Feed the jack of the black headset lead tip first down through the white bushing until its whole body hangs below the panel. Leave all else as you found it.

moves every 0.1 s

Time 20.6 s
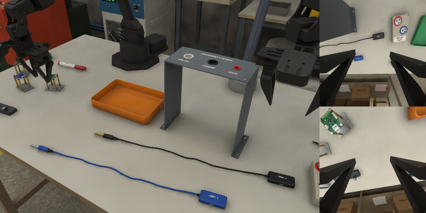C536 R405607435501600502579500439066 L563581358502600500579499439066

R499491498498500502497 L499492500499500502500
R504492494498495502500
R514493489497487502493
R531498479498472502500
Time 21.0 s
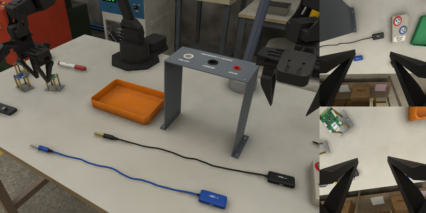C536 R407607434501600502583500444056 L563581357502600500579498439066

R549504468498458501494 L498492500500500503500
R563504457498447501500
R569503450497442502493
R572503448497440502500
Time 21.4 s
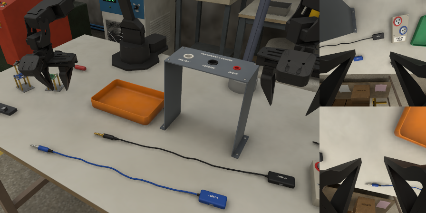C536 R426611422500600502600500499043 L563581358502600500579498439066

R571502448497439501493
R570500449497440501500
R570501450497440501494
R571503450497441501500
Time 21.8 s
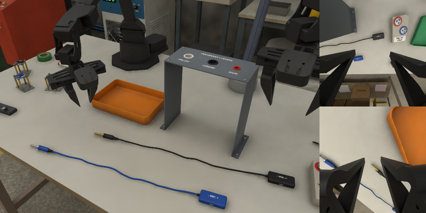C536 R448614407500600501579500562030 L563581358502600501579499439066

R571504450497443501500
R566506453497451500500
R559508458497464500500
R546508465497478500500
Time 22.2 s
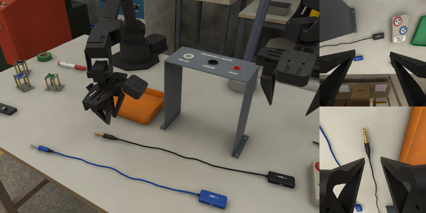C536 R468619394500600500537500593030 L563581358502600501579499439066

R533505473497490500497
R520500481
R510496488
hold
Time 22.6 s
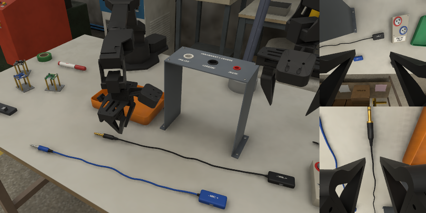C536 R474622389500600500532500595027 L563581358502600501579499439066

hold
R502490494
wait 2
R507496492496500499496
R511504491496499499490
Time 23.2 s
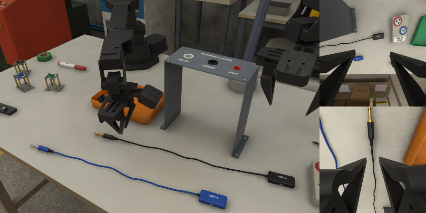C536 R474623389500600500532500595020 L563581358502600501579499439066

R516515491497499499500
R518523493499498499500
R515524496
R510518497
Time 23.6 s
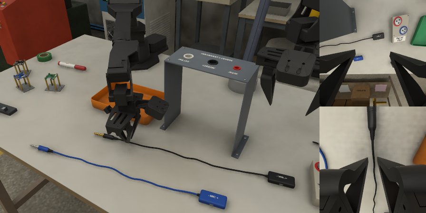C536 R478631387500600500530500595017 L563581358502600501579499439066

R505509498
hold
hold
R503498499499500500483
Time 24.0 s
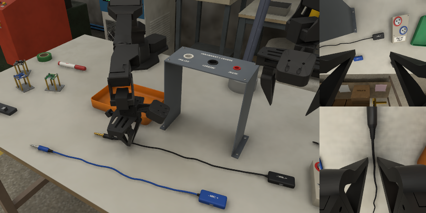C536 R479633387500600499530500595017 L563581358502600501579499439066

hold
hold
R503498501
hold
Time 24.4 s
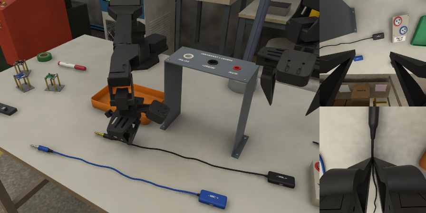C536 R478633387500600498530502595002 L563581358502600501579499439066

hold
R504480497497500499500
R505461493495501499500
R505439493495503499500
R504416491494506499500
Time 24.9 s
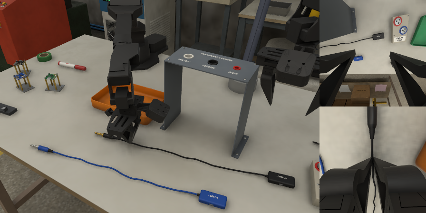C536 R479630387500600500531500595002 L563581358502600501579499439066

R503399491494510499500
R502397494495513499500
R502413497496512499500
R502433498497510500500
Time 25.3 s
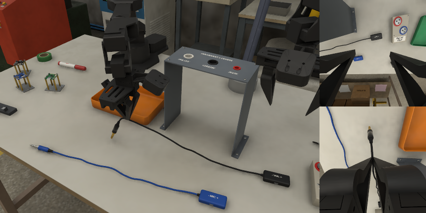C536 R479607386501600500542500591002 L563581358502600501579499439066

R501455499
hold
R502485498
hold
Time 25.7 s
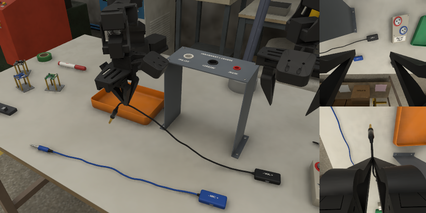C536 R479599386500600500547500588002 L563581358502600501579499439066

hold
hold
hold
hold
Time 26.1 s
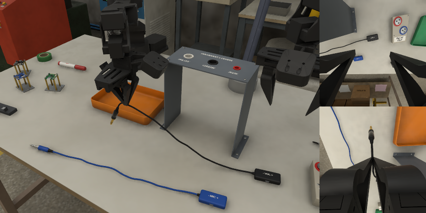C536 R479599386500600500547500588002 L563581358502600501579499439066

hold
hold
hold
hold
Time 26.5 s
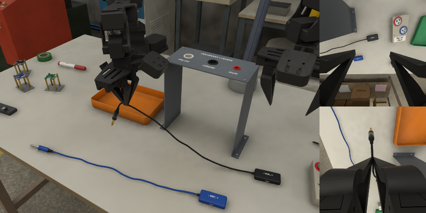C536 R479599386500600500547500588002 L563581358502600501579499439066

hold
hold
hold
R503481498495502499500
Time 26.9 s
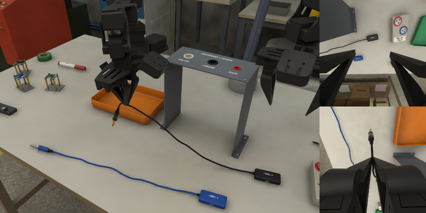C536 R479599386500600500547500588002 L563581358502600501579499439066

R505471499493503498500
R509457501489505496500
R513440504485508494500
R517423507481511492500
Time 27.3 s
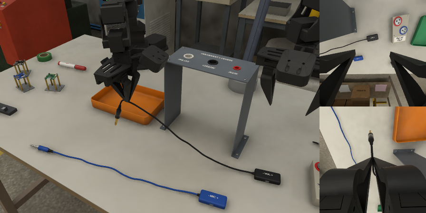C536 R480594386503600495552503586002 L563581358502600501579499439066

R520413509478513491500
R522406510476514490500
R523401510474514489500
R525402511475514488500
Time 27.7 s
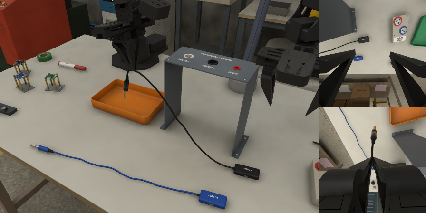C536 R486571388509596474565514575002 L563581358502600501579499439066

R526407513476514488500
R530419516480512487500
R535430519482509487500
R542443522485505485500
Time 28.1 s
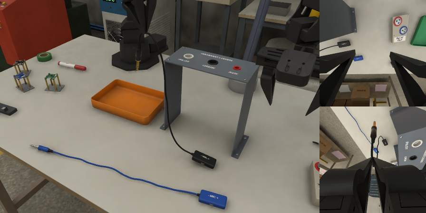C536 R494551391515588455578517561002 L563581358502600501579499439066

R548457525488502484500
R552469527492499484500
R553476528494498484500
R550480527495497485500
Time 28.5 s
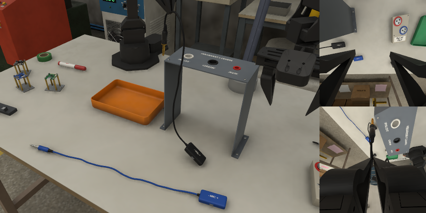C536 R509544397528581449581509558002 L563581358502600501579499439066

R543482524495497486500
R532483520495497489500
R521483515496498492500
R512483511
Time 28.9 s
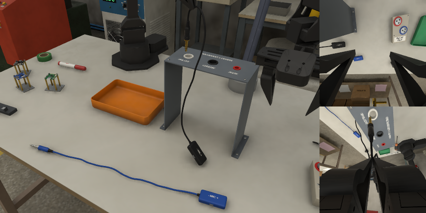C536 R520544402538577449579501561002 L563581358502600501579499439066

R506483508496500496500
hold
hold
hold
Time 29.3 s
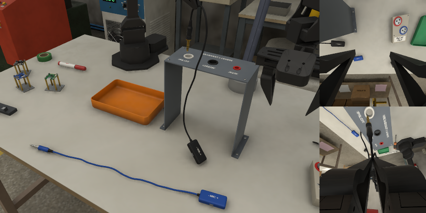C536 R521544402539576449580500561002 L563581358502600501579499439066

hold
hold
hold
hold
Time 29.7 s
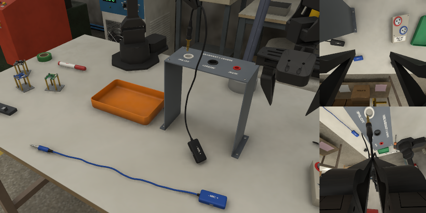C536 R521544402539576449580500561002 L563581358502600501579499439066

hold
hold
hold
hold
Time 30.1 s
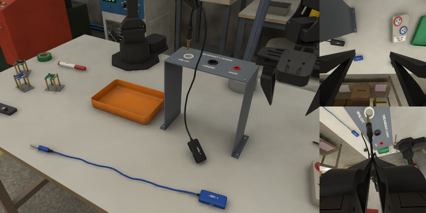C536 R521544402539576449580500561002 L563581358502600501579499439066

R501485507
R501487507
R501490508496499499500
R502493508
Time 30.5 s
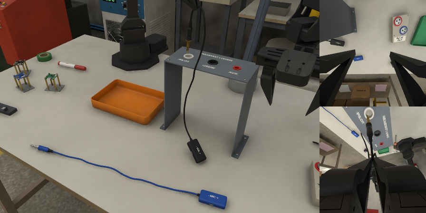C536 R521545402539576449580500560002 L563581358502600501579499439066

R502495508
R503497507
R502498506
R502497506
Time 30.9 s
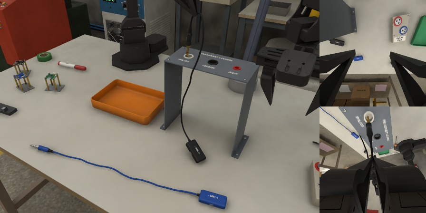C536 R521549403539577449580500561002 L563581358502600501579499439066

R502494506
R502490506
R502487506
hold
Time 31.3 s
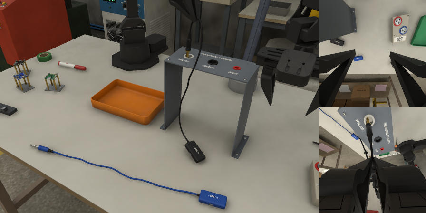C536 R521551403539577449580500560002 L563581358502600501579499439066

hold
L499493500
hold
hold
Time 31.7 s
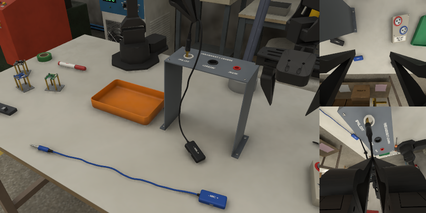C536 R521552403539577449580500560002 L563581358502600500579499439066

hold
hold
hold
hold
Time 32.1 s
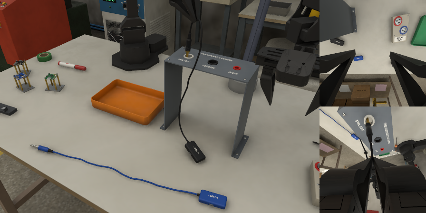C536 R521552403539577449580500560002 L563581358502600500579499439066

hold
R502484505
R502486505
R502488506
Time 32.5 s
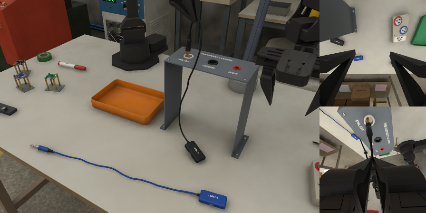C536 R521552403539577449580500560002 L563581358502600500579499439066

R503490506
R504491506
R505493506
R505494506
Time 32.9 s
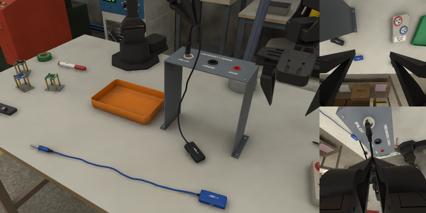C536 R522554403539577449580500560002 L563581358502600500579499439066

R504494506
R503492505
R502490505
hold
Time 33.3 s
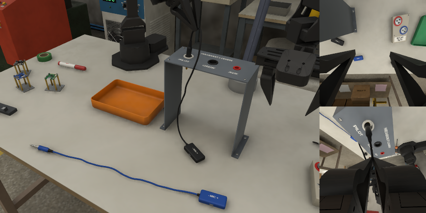C536 R522557403539577449580500561002 L563581358502600500579499439066

hold
hold
hold
hold
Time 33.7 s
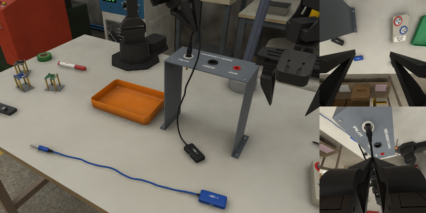C536 R522557403539577449580500561002 L563581358502600500579499439066

hold
hold
hold
hold
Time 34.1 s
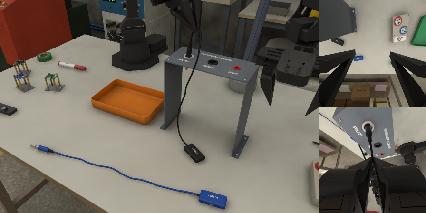C536 R522557403539577449580500561002 L563581358502600500579499439066

hold
hold
hold
hold
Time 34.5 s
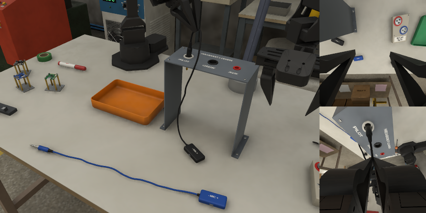C536 R522557403539577449580500561002 L563581358502600500579499439066

hold
hold
hold
hold
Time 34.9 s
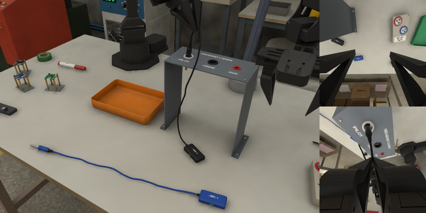C536 R522557403539577449580500561002 L563581358502600500579499439066

hold
hold
hold
hold
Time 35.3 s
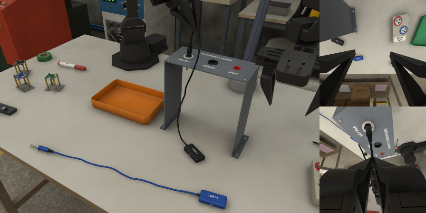C536 R522557403539577449580500561002 L563581358502600500579499439066

hold
hold
hold
hold
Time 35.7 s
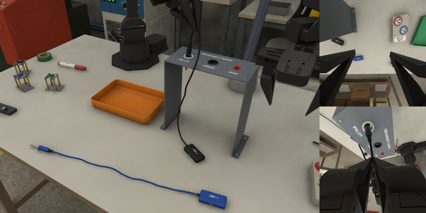C536 R522557403539577449580500561002 L563581358502600501579499439066

hold
hold
R501486504
R501489504
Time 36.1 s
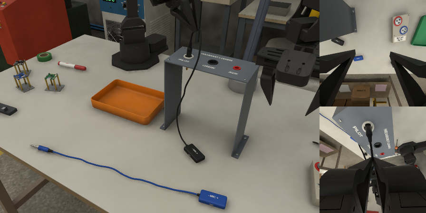C536 R522557403539577449579500561002 L563581358502600501579499439066

R499495504
R497501503
R496507503496500498500
R494511503496501498500
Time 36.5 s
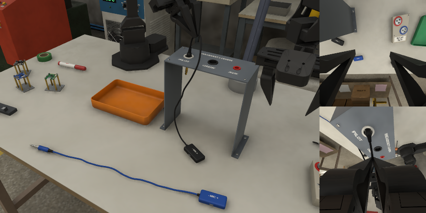C536 R522562403539576449579501561002 L563581358502600501579499439066

R494512502
R495510502
R497504502
R498497502
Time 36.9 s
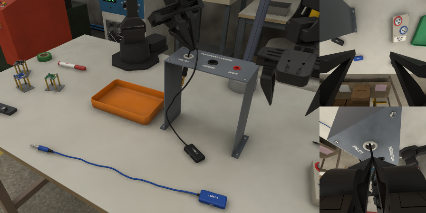C536 R521570404539576449579500561002 L563581358502600501579499439066

R498491502
hold
R498485501
hold
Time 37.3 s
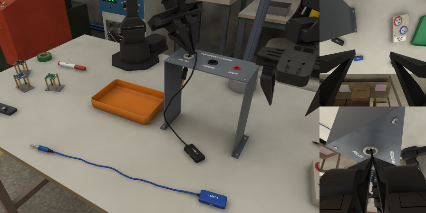C536 R521572404539576449580500561002 L563581358502600501579499439066

R498484501496500499520
hold
hold
hold
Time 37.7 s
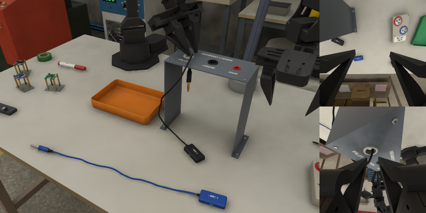C536 R521572404539576449580500561022 L563581358502600501579499439066

R498483501
R495476503495501499500
R492467506
R487454511
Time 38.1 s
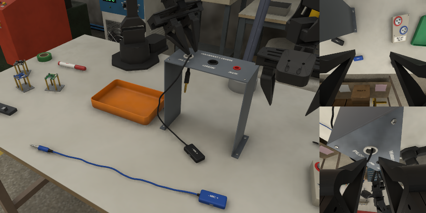C536 R521571404539576448579501561022 L563581358502600501579499439066

R483443516
R480435520
R479433522
R482441520
